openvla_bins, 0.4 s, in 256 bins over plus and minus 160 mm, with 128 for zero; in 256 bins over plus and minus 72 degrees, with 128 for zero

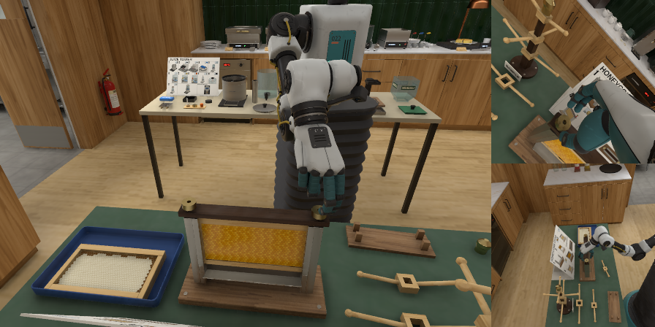R 144 65 526, 3 87 50, 13 49 -86, 42, tips 15 18 124, 24 75 126, 6 75 126, -10 40 66, -21 40 59. Base. Camera 599, -2 -86 -50

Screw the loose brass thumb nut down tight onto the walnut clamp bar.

127 124 127 128 130 127 120 128 125 128 128 132 128 128 132 128 128 128 128 128 127 129 128 128 128
